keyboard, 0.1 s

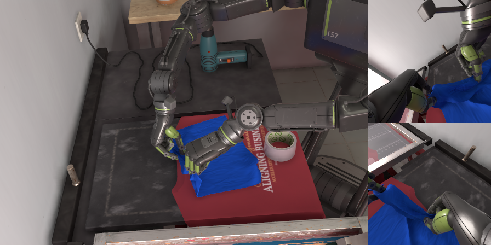R -91 907 878, 55 82 -18, -80 46 -38, 0, tips 16 39 123, 17 57 125, 7 44 65, -9 41 58, -21 40 52. L -46 852 757, -26 96 -7, 93 27 25, 0, tips 16 -33 124, 18 -51 126, 7 -45 63, -10 -43 56, -22 -42 51. Camera 946, -6 66 74, 100 8 0

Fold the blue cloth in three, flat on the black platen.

R> d2 r4 k1 ring 0 1 -1 L> d1 r1 x1
